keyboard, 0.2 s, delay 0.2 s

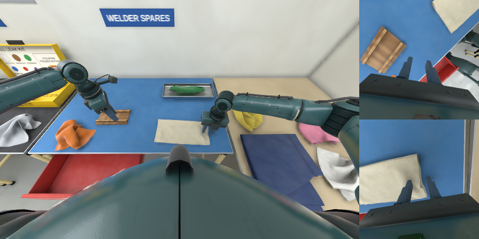R 144 512 333, -11 99 2, 99 11 -7, 36. L -288 400 342, 18 98 1, 49 -8 -87, 34. Base. Head 0 52. Camera 1336, 0 78 62, 100 0 0

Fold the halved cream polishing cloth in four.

R> a1 f5 w1 l1
